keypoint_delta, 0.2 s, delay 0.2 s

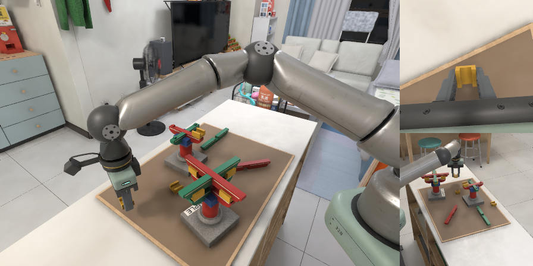R -181 446 390, 0 100 0, -54 0 84, 29. Camera 1283, 1 53 85, 100 -1 0

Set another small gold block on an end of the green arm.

R526457543496501511501501490
